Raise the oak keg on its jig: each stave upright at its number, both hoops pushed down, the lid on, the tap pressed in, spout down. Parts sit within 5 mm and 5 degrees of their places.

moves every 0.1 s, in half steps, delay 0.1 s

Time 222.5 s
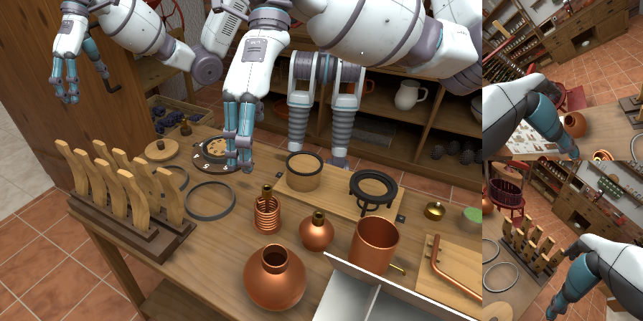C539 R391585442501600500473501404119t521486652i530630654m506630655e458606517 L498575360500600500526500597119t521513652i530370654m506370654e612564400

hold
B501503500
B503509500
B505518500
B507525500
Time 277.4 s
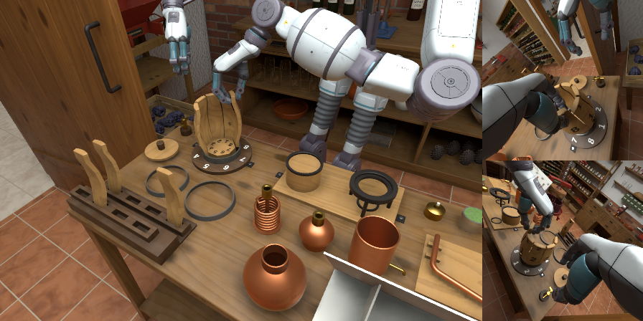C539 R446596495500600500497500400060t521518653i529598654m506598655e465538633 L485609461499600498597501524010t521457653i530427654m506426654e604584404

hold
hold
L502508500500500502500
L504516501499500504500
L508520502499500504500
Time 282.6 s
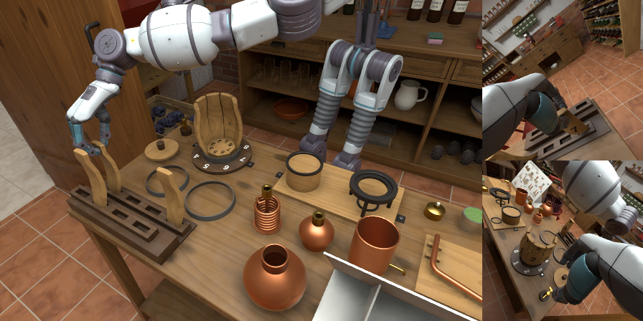C539 R446596495500600500497500400060t521518653i529598654m506598655e465538633 L395614414495600492553509584013t522457652i530424654m506423654e527544440

Lt500503501m500505500
Lm500506500
Lm500506500
Lt500493498i500504499m500501499
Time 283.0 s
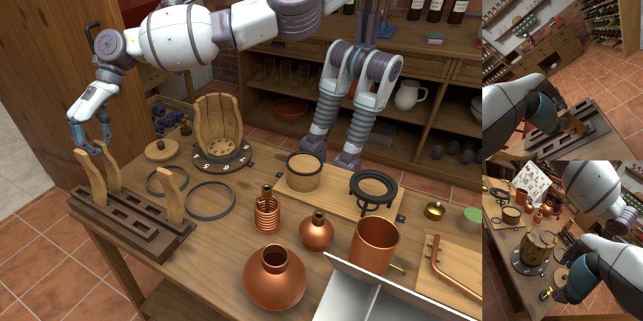C539 R446596495500600500497500400060t521518653i529598654m506598655e465538633 L395614414495600492553509584016t521462654i530422655m505428655e527544440

Lt501486497i500508498m501501498
Lt502481495i500511497m501503497
L500496500m501507496
L502482500i499509497m500509496e504488484
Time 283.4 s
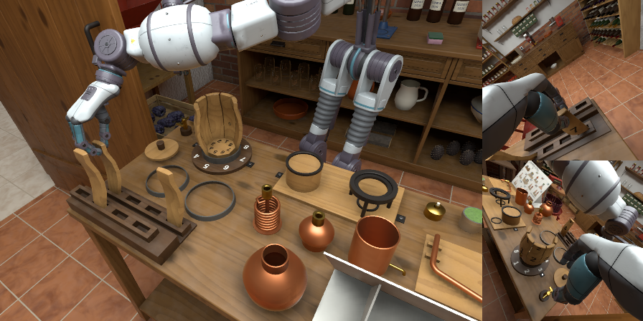C539 R446596495500600500497500400060t521518653i529598654m506598655e465538633 L395614414495600492553509584010t522457653i530427654m506427655e527544440

L505466503500502500500e509484469
L524454510500512500500t501485495m500508497
L545452519502522499500
L571464523502534499500
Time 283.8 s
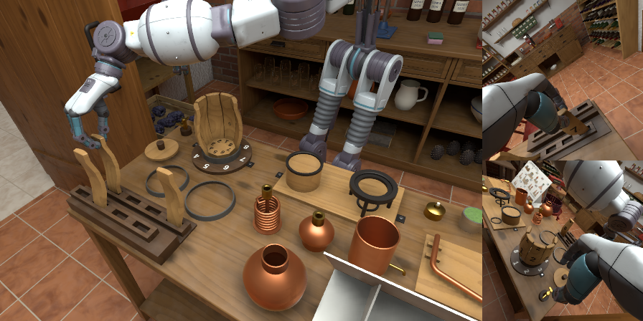C539 R446596495500600500497500400060t521518653i529598654m506598655e465538633 L397608416495600492556510583009t522457653i529427654m505428654e530542433

L587480531503544497500e597518387
L605500535501550494500e608518390
L615502542503558495500e616512394
L625502546503564495500e622506400
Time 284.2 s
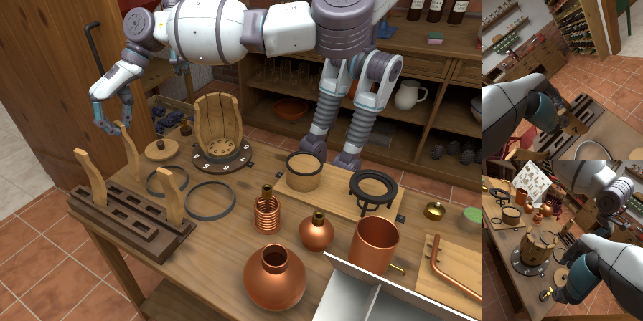C539 R446596495500600500497500400060t521518653i529598654m506598655e465538633 L414604422494600493577509563009t522457653i529427654m505428655e549546410

L631502547503566495500e622498412
L631502547503566495500e616490425
L629500547505566495500e610482434
L628502549506566493500e602476442
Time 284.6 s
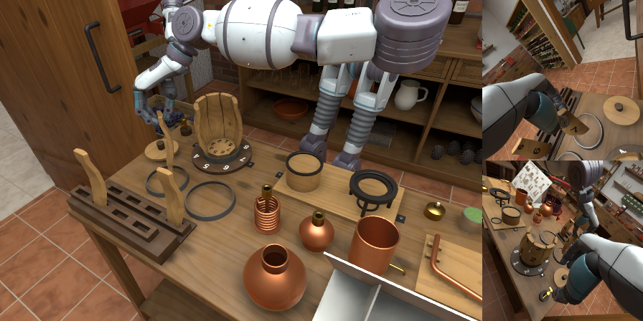C539 R446596495500600500497500400060t521518653i529598654m506598655e465538633 L440604432495600495597507523009t522457653i529427654m505428655e574546392

L628502549504566493500e594470448
L627500546503566495500t500485495e586466457
L621500543503564495500e576466465
L608502540503556495500e562472474
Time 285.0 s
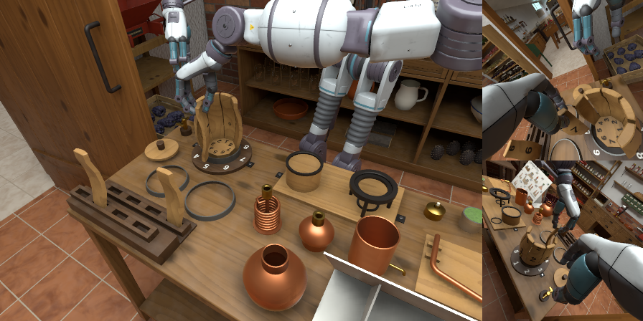C539 R446596495500600500497500400060t521518653i529598654m506598655e465538633 L466605442496600497597503477009t522457653i529427654m505428655e594540381

L577500531503542495500
L547500519503526495500
L521500507503512497500
L507502504
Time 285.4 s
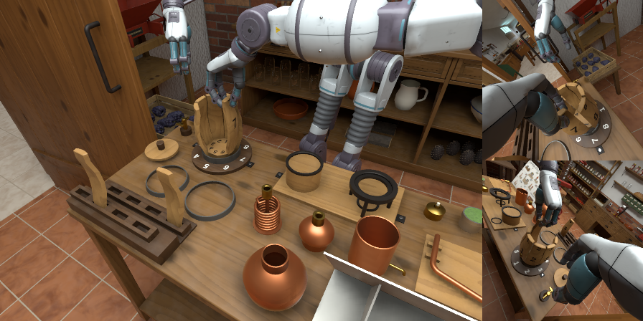C539 R447596495500600500497500400060t521518653i529598654m506598655e465538633 L484605448498600499586501448009t522457653i529427654m505428655e604536377

L502500500502502499500
hold
Lt499486495
hold
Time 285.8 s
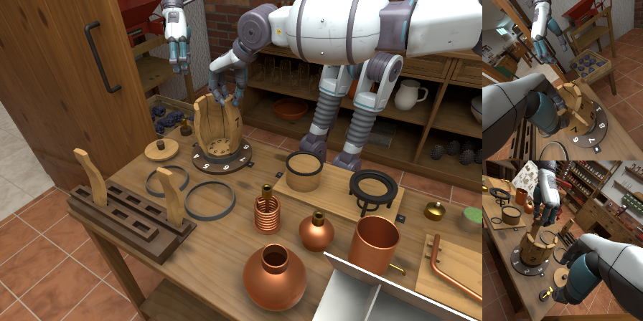C539 R446596495500600500497500400060t521518653i529598654m506598655e465538633 L485605449499600500584501446009t522457653i529427654m505428655e605536377

hold
L497504503500502500500
L496508507500506498500
L498514510500508498500
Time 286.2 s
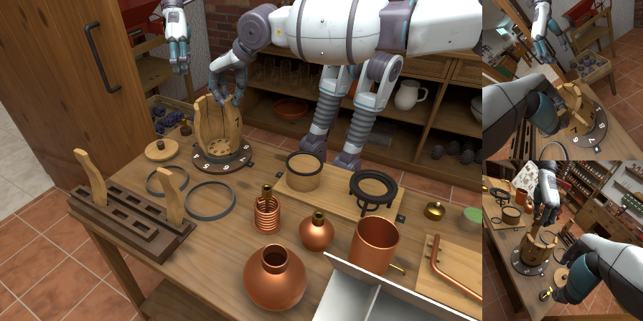C539 R446596495500600500497500400060t521518653i529598654m506598655e465538633 L485605449499600500584501446010t521457653i529427654m505428655e604536377

L498514510500506500500
L499516506
L500512502
L500508500
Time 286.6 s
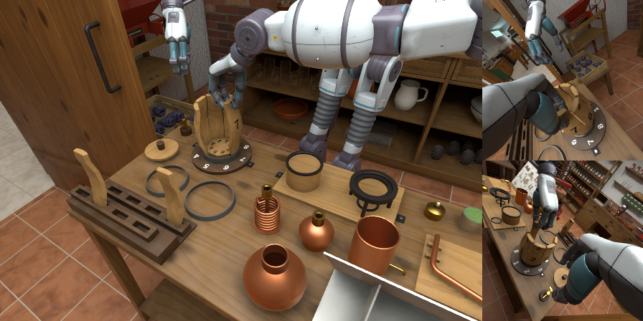C539 R446596495500600500497500400060t521518653i529598654m506598655e465538633 L484608451500600501582501443010t521457653i529427654m505428655e602538378

hold
hold
hold
L502506499
L505514497500502502500
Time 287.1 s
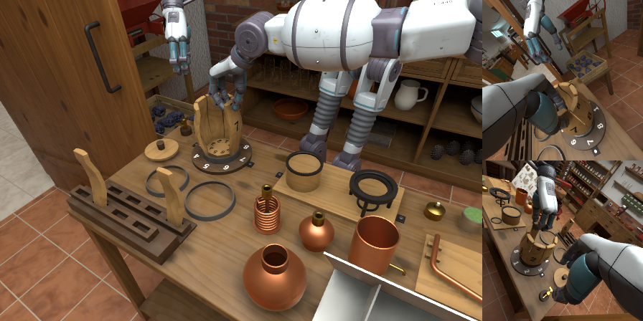C539 R446596495500600500497500400060t521518653i529598654m506598655e465538633 L484609451499600501582501443010t521458653i529427654m505428655e602538378

L505520495501502502500
L505520495501500502500t499489497i500506498m501506498
Lt500496499i500502499m500502499
L502504500t500501500i500499500m500499500
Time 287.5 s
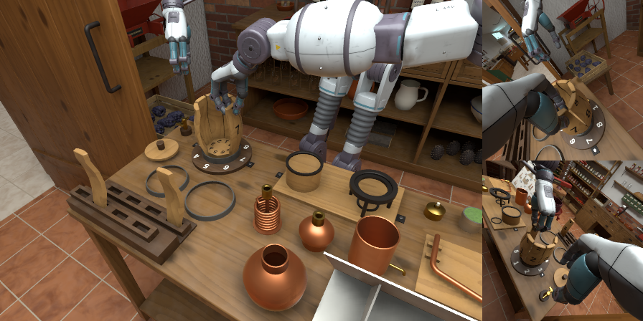C539 R446596495500600500497500400060t521518653i529598654m506598655e465538633 L485613450498600501581502442010t521458653i529427654m506428655e604540378

hold
Li500499500m500499500
Lt500501500i500499500m500499500
Lt500502500i500497500m500498500
Li500498500
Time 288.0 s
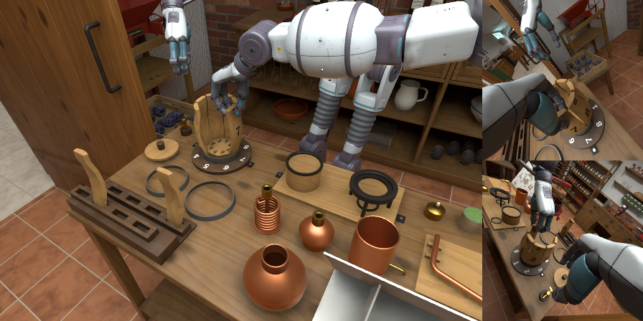C539 R446596495500600500497500400060t521518653i529598654m506598655e465538633 L485613450498600501582502442014t521460653i529425654m505426655e605541378

Lm500498500
Lm500497500
L500498500t500501500i500499501m500497500
L500486500t500503500i501496501m500495500
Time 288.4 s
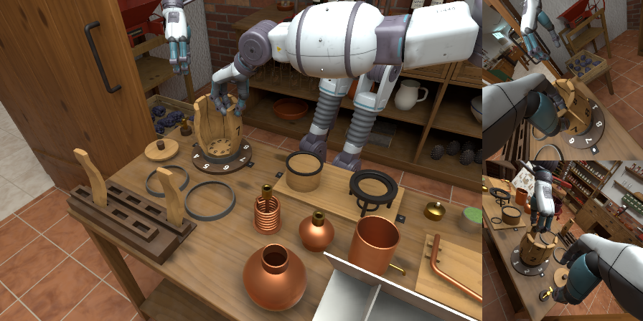C539 R446596495500600500497500400060t521518653i529598654m506598655e465538633 L485613450498600501582502442018t521461653i529423654m505423655e605541378

L499468498502498500500
L490446483501488502500e504472491
L480436464500476502500t500501500
L464456436500456502500
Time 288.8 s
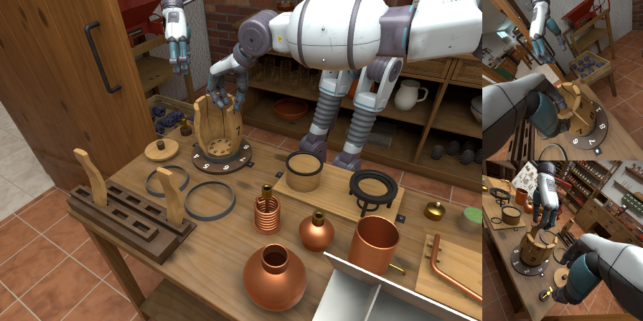C539 R446596495500600500497500400060t521518653i529598654m506598655e465538633 L484605448497600502585504447025t521464653i530419655m505419655e605538377

L451486412500440502500
L443504400500430502500
L442502398498428501500e488522509
L442502398497428503500e477522511
